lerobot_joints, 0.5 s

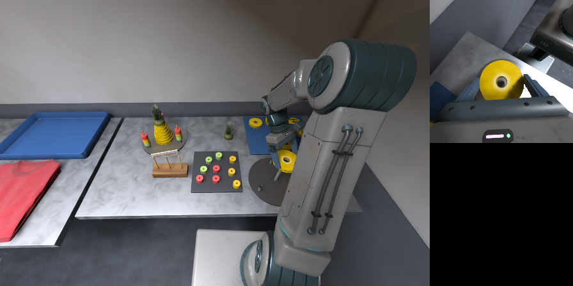R joints 14 23 12 114 -28 73 -26, 412 -111 177, -43 -36 -83, -64 77 0, 97. Torso joints 506. Base. Camera 2 153 715, 66 3 -75, 4 -100 0
{"j1.pos": 13.6, "j2.pos": 23.3, "j3.pos": 11.8, "j4.pos": 114.0, "j5.pos": -27.9, "j6.pos": 72.9, "j7.pos": -26.0, "grip.pos": 88, "t1.pos": 505.7, "forward.pos": 0.0, "left.pos": 0.0, "turn_left.pos": 0.0}

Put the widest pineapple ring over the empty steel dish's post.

{"j1.pos": 13.5, "j2.pos": 24.2, "j3.pos": 11.7, "j4.pos": 114.4, "j5.pos": -28.3, "j6.pos": 71.8, "j7.pos": -25.3, "grip.pos": 82, "t1.pos": 505.7, "forward.pos": 0.0, "left.pos": 0.0, "turn_left.pos": 0.0}
